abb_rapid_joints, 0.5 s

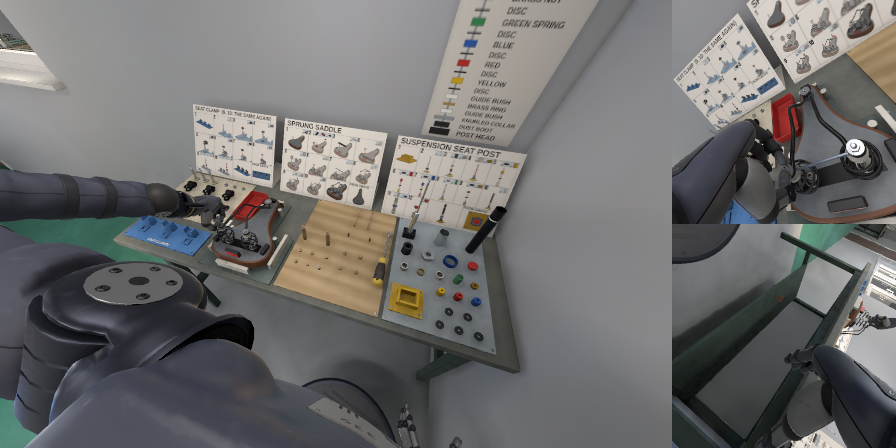R joints -50 12 -5 100 125 -31 135, 229 -164 702, 95 -2 -30, -5 98 -22, 96, tips 15 -12 123, 21 106 124, 4 106 125, -13 107 122, -28 104 102. L joints 47 114 -88 113 46 -22 65, 322 591 921, 0 0 -100, -89 -45 0, 0, tips 17 -35 107, 19 -55 108, 6 -44 65, -10 -41 58, -21 -40 53. Torso joints 739. Head 32 49. Camera 116 41 1447, 56 35 -75, 52 -85 0
T_ROB_R: MoveAbsJ [-50.1,12.0,-5.1,99.8,125.2,-31.0,134.7], vmax, fine, tool0;
T_ROB_R: g_MoveTo 96.0;
T_ROB_R: Set_thumb [15.0,-12.1,123.1];
T_ROB_R: Set_index [21.1,105.7,124.2];
T_ROB_R: Set_middle [4.0,106.3,125.3];
T_ROB_R: Set_ring [-12.5,106.7,121.6];
T_ROB_R: Set_little [-28.1,104.4,102.2];
T_ROB_L: MoveAbsJ [47.5,113.8,-87.7,113.3,45.7,-21.8,64.7], vmax, fine, tool0;
T_ROB_L: g_MoveTo 0.0;
T_ROB_L: Set_thumb [16.9,-34.6,106.7];
T_ROB_L: Set_index [18.8,-55.2,107.8];
T_ROB_L: Set_middle [6.5,-43.8,64.8];
T_ROB_L: Set_ring [-9.6,-40.6,58.3];
T_ROB_L: Set_little [-21.3,-40.1,52.6];
Set_torso [738.5];
Set_head [31.6,48.7];

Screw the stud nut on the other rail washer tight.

T_ROB_R: MoveAbsJ [-50.1,12.1,-5.1,99.9,125.2,-30.9,134.9], vmax, fine, tool0;
T_ROB_R: Set_thumb [14.9,-12.0,123.1];
T_ROB_R: Set_ring [-12.6,106.7,121.6];
T_ROB_L: MoveAbsJ [29.5,114.8,-77.5,109.2,61.6,-6.3,44.3], vmax, fine, tool0;
T_ROB_L: g_MoveTo 0.1;
T_ROB_L: Set_thumb [18.9,-43.3,102.5];
T_ROB_L: Set_index [20.8,-48.1,103.8];
T_ROB_L: Set_middle [6.5,-44.8,62.8];
T_ROB_L: Set_ring [-10.6,-42.4,55.9];
T_ROB_L: Set_little [-21.3,-41.1,51.6];
